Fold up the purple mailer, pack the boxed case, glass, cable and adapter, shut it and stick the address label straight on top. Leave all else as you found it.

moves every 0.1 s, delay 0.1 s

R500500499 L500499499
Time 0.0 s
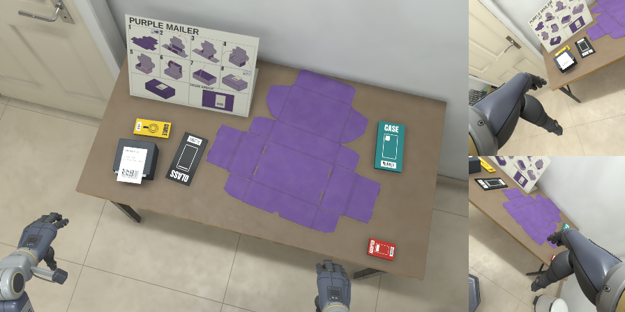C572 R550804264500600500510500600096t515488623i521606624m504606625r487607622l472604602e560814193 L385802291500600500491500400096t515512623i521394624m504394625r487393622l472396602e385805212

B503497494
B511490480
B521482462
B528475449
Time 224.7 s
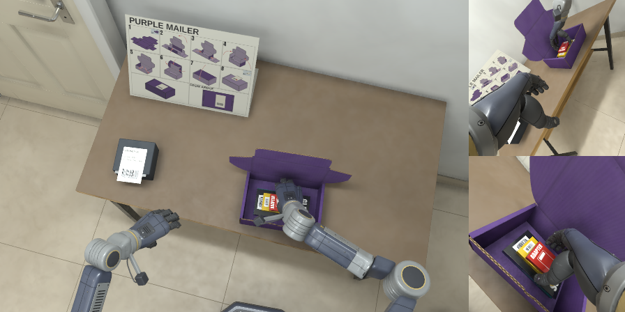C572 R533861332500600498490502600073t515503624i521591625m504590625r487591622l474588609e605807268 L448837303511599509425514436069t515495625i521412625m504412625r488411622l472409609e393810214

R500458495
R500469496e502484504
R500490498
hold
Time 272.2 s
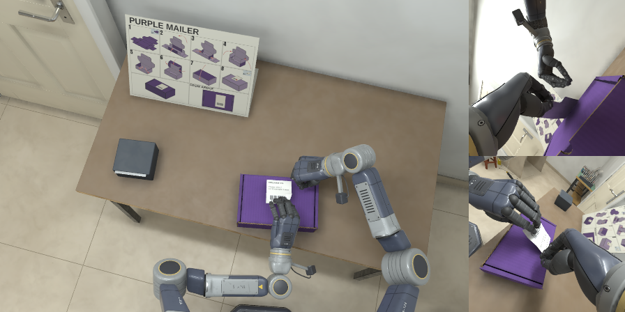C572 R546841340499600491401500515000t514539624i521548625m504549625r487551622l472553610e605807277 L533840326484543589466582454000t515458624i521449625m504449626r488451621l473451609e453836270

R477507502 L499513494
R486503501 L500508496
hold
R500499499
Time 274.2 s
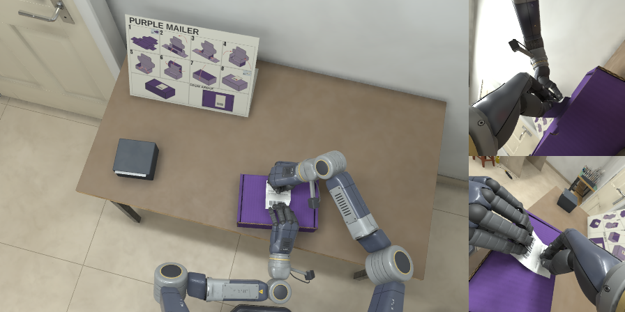C572 R531852340499600492401500515000t514539624i521548625m504548624r487551622l472553610e597812278 L533846324484543589466582454000t515459624i521449625m504449626r488451621l473451609e453838268

Rt504528487i498488494m501495497 Lt504492497
Ri498489494 Lt503494498i499506498m500502499
Ri498489494 Lt501498499i500502499m500501500
R501503498 Lt500501500i500499500m500499501r500499500l500499500
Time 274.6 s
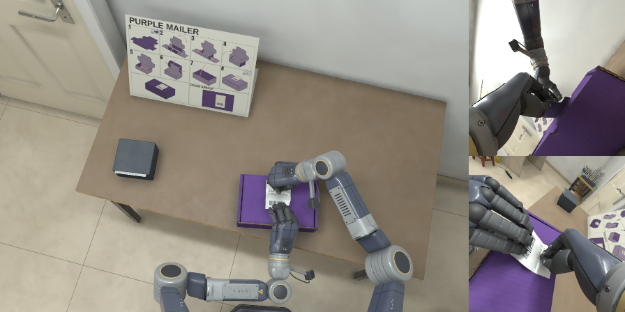C572 R531852340499600492401500515000t513542623i522546624m505548623r487550621l472553609e597812278 L533846324484543589466582454000t515459624i521449625m504449625r488451621l473451609e453838268

Rt504524489i496493496 Lt500502500i500498500m500498500r500497500l500497500
Lt500503500i500496500m500496500r500496500l500496500
Lt500504500i500495500m500495500r500495500l500495500
Lt500509500i500491500m500490500r500491500l500486500
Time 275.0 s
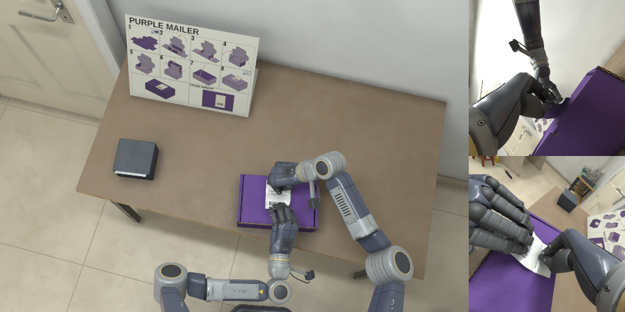C572 R531852340499600492401500515000t514546622i524545624m505549623r487550622l472553609e597812278 L533846324484543589466582454000t515461624i521447625m504447625r488449621l473449609e453838268

Lt500510500i500492500r500490501
Lt500510500l499491500
Rt503513494i496494497m499496499 Lt499508500l500497500
Rt502505498i497499500m499499501 Lt499508501
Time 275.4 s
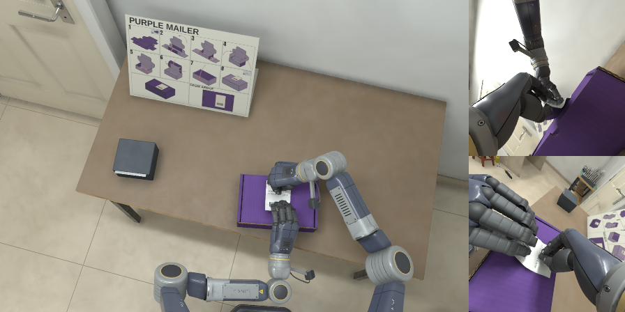C572 R531852340499600492401500515000t514547622i524546624m505549623r487551622l472553610e597812278 L533846324484543589466582454016t516468623i521438625m504437625r488438621l473436609e453838268

Rt501497501i498502501m499501502 Lt500505501
Rt502497500 Lt500497501r499499500
Rm499502502 Lt500494500
Ri500501500
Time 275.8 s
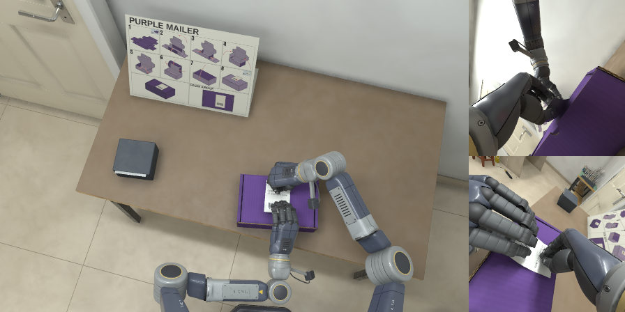C572 R531852340499600492401500515000t513543623i522549625m504549624r487550622l472553610e597812278 L533846324484543589466582454023t515475624i521437625m504437625r488437622l473435609e453838268

hold
L500499499t500504500i500495500m500495500r500495500l500495500
L500497499t500513500i500486500m500487500r500486500l500488500
Rt502501499 L500495499t500514500i500486500m500486500r500486500l500487500
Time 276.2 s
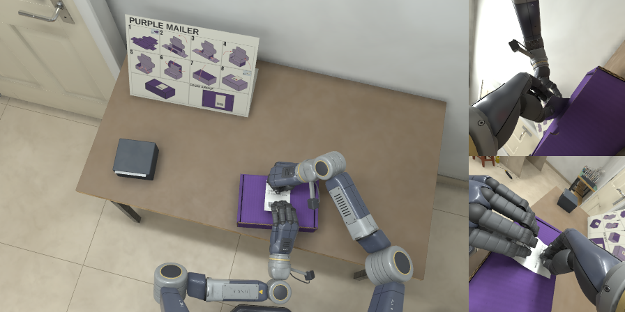C572 R531852340499600492401500515000t513541623i522548625m503548623r487550621l472553610e597812278 L533846324484543589466582454019t515470624i521437625m504436625r487436622l473434609e453838268

L500494499l500490500
Ri501503501 L500494497
Rt501501500 L500496496
L500497496
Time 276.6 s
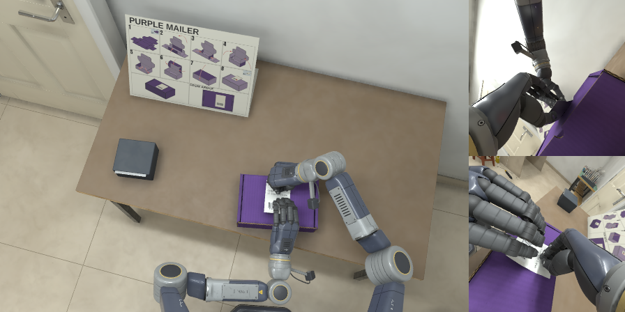C572 R531852340499600492401500515000t513541622i522548625m503548623r487550621l472553609e597812278 L533844323484543589466582454046t514483624i521423625m504423625r487422622l472421609e453838268

L500498495
L499498495
hold
L500499499
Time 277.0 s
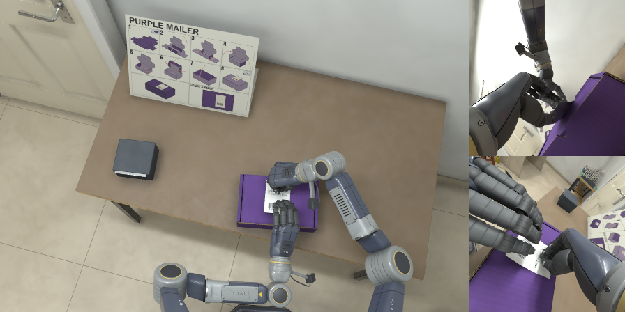C572 R531852340499600492401500515000t513541622i522549625m503548623r487550621l472553610e597812278 L532842321484543589466582454047t514484624i521423625m504422625r487422622l472420609e453838268

hold
hold
hold
Ri500501500
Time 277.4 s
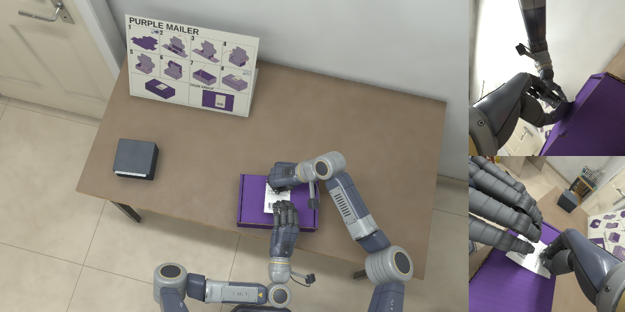C572 R531852340499600492401500515000t513541622i522549625m503548623r487550621l472553609e597812278 L532842321484543589466582454047t514484624i521423625m504422625r487422622l472420609e453838268

Rm500502502
L501500500
hold
hold
hold
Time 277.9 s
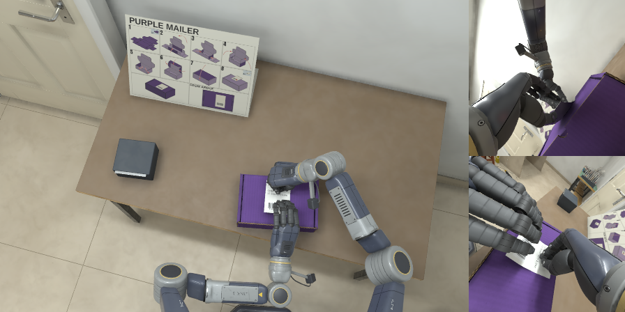C572 R531852340499600492401500515000t513540623i522548625m504548623r487550621l472553610e597812278 L533842321484543589466582454047t514484624i521423625m504422625r487422622l472420609e453838268

L489486487
R502502498 L476472476e479493498
R502497495i501503501 L466470479e470488498
R501492490 L459474486e462484495
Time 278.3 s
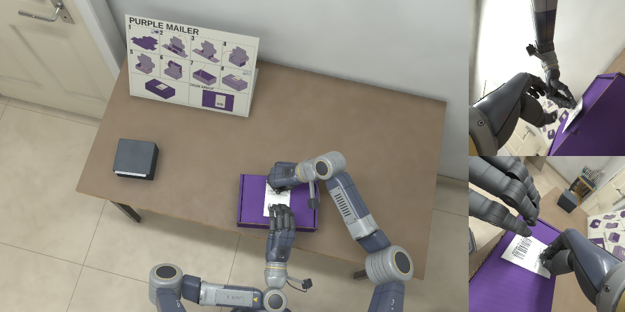C572 R531852340499600492401500515000t513540623i522548625m504548624r487550622l472553610e597812278 L528836316484543589466582454047t515484624i521423625m504422625r487422622l472420609e448837268

R499493482 L455476490e456479492
R498499476e514508491 L456479491
R499506482e510508492 L472488494
R500510491i500501500e503506496
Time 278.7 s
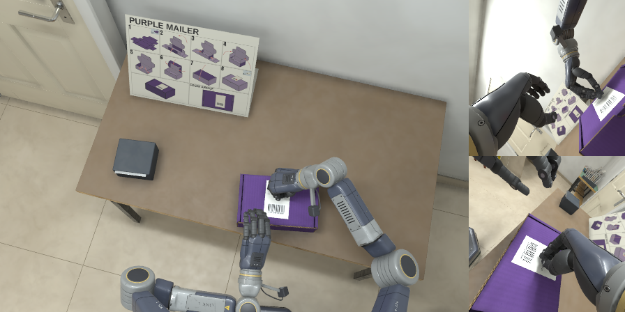C572 R531851333499600492401500515000t513541622i523549625m503550625r487551622l472553610e602814275 L509826311485543589465582455047t515484624i521423625m504422625r487422622l472420609e430828264

R501508497m500499499 L500500500
R502504498
R501497494m500500501
R501491488
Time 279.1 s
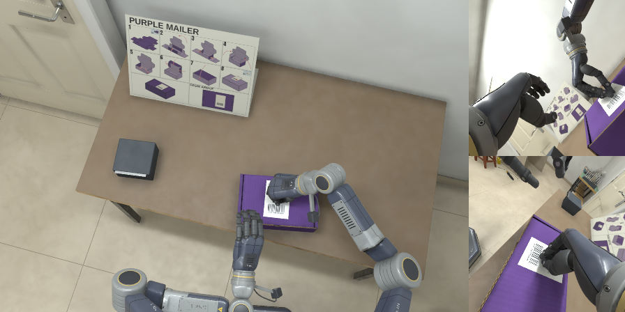C572 R531852331499600492401500515000t513540623i522548625m503549624r487551622l472553610e603816274 L507825310484543589466582454047t515484624i521423625m504422625r487422622l472420609e428826263

R499492480
R498499475
R499508482
R500512492
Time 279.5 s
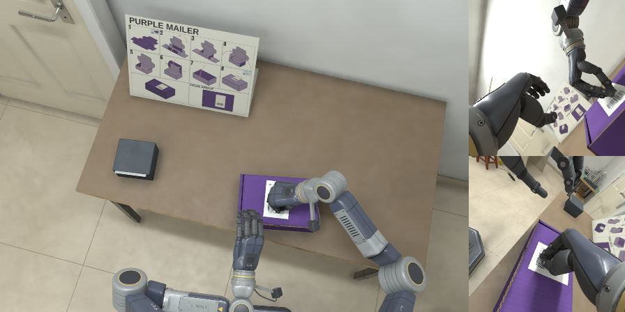C572 R530851323499600492401500515000t513540623i522548625m503550625r487551622l472553610e607818271 L507825310484543589466582454047t515484624i521423625m504422625r487422622l472420609e428826263

R500508497
R501502498
R501489499
R501475499e501487507
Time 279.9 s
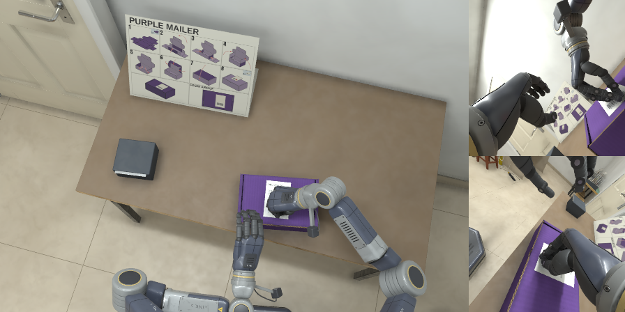C572 R530853322499600492401500515000t513540623i522548625m504548624r487551622l472553610e607820270 L507825310484543589466582454047t515484624i521423625m504422625r487422622l472420609e428826263

R500479499e502487506
R500492499
hold
R500499500
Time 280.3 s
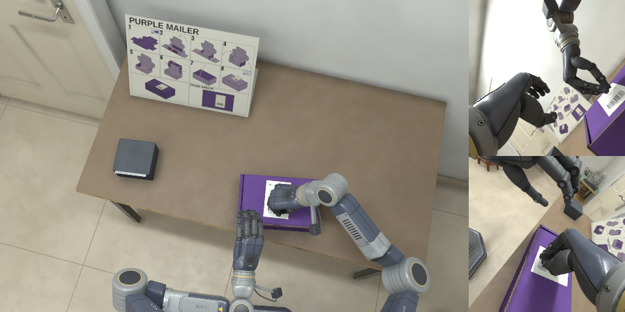C572 R530846321499600492401500515000t513540623i522548625m503549625r487551622l472553609e608816271 L507825310484543589466582454047t515484624i521423625m504422625r487422622l472420609e428827263

Ri501503501 L498499498t500504500i500496500m500496500r500496500l500496500
R499500499t501496500i502508502m500505500r500506500l499505500 L485495491t500512500i500488500m500488500r500488500l500488499
R499502500502499500500t501486501i501518503m500511501r500511500l498511501 L473491484t500520500i500480500m500480500r500481500l500483496
R498503500t501480501i501524502m500520501r500522501l500518500 L480493488t501522499i500478499m500476499r500477500l500482493
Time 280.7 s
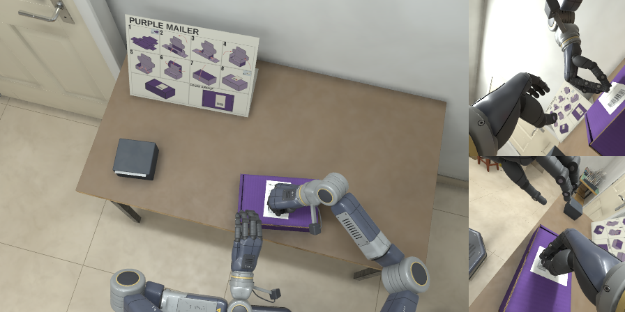C572 R530846322499600491401500515000t513540623i523549625m503550625r487552622l472554609e608816272 L504824309484543589466582454056t514488624i521418625m504418626r487417622l472415609e425825262

R498503500502500500500i501521500m501515500r500516500l501515500 L493497495t501517498i500486499m500483499r501485500l500488494
R500503500502499500500i499512498m501512499 Lm500491500r501492500
R500503500502499500500r500503499l501505499 Li500496499r500496500
R499503500502500499500i498501499
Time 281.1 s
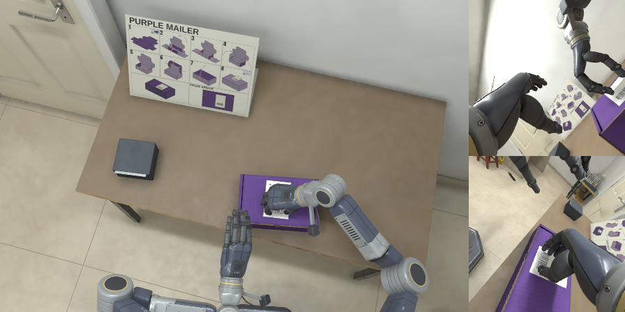C572 R530847322499600495401500514034t514521624i524572627m504569625r487571622l472572610e608817271 L499822306484543589466582454096t515511623i521397625m504394625r488395622l473399604e420821259

R499503500502499499500 Lt500501500i500498500
R499503500502499500500
R499503500502499500500t501501501
R499503500502499500500
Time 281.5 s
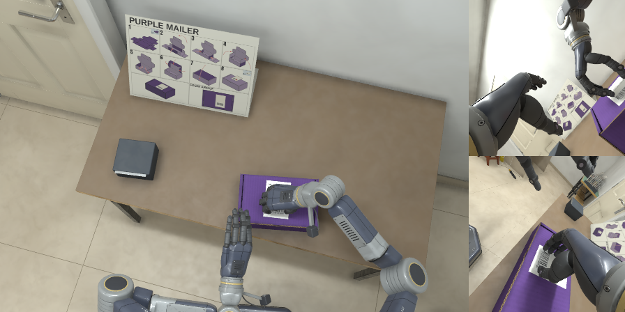C572 R529849323500600498401500513037t514520624i522573626m504572625r487572621l473574609e607818271 L499822306484543589466582454096t515512623i521394624m504393626r487393622l472397603e420822259

R499503500502500500500
R499505500t500501500
R500508500
R500509499
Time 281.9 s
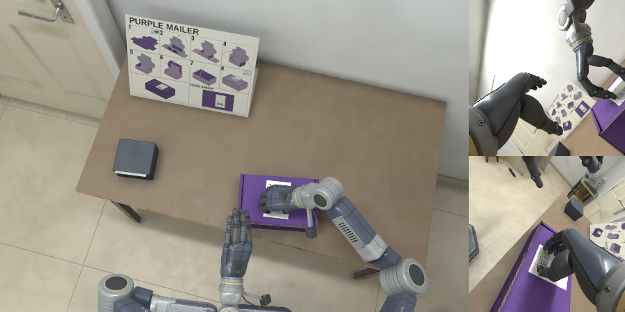C572 R529851323500600500401500512036t515521624i522573626m504572625r487572621l473574609e607819271 L499822306484543589466582454096t515512623i521394624m504394626r487393622l472397603e420822259

R501509499
R501507499i499500500
hold
Rm499501501
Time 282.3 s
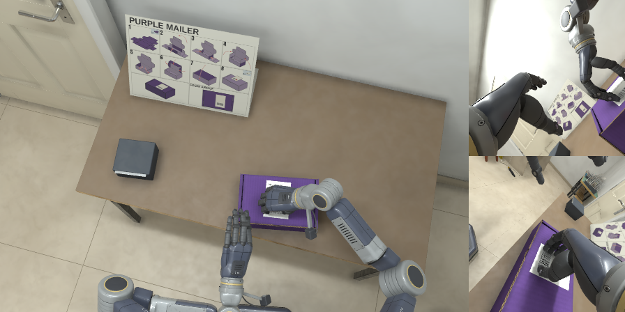C572 R529853324500600500401500512036t515521624i521572625m504572625r487572621l473574609e607820270 L499822306484543589466582454096t515512623i521394624m504394626r487393622l472397603e420821259

R501507499
hold
hold
Rt501501501
hold
Rm500502501
Rt501501500
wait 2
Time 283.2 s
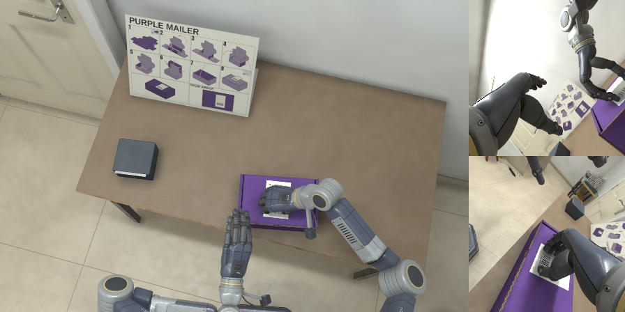C572 R528853323500600500401500512036t515521624i521572625m504572625r487572621l473574609e607820270 L499822306484543589466582454096t515512623i521394624m504394626r487393622l472397603e420821259

Rt501501500
Ri501500500
R501504500m500502501 L500500500
R501496503
R502491510
R503493520
R503501522t500499500m500499500
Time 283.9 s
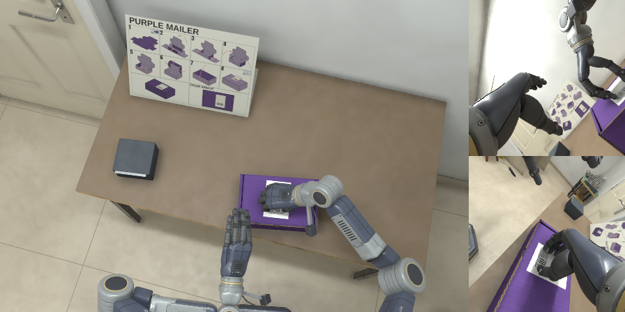C572 R529851326500600500401500512036t516522624i522572625m504574626r487572621l473574609e606818272 L499823306484543589466582454096t515512623i521394624m504394626r487393622l472397603e420822259

R502509513i499500500m500499499
R501511504e498500501
hold
R502504501t499500500
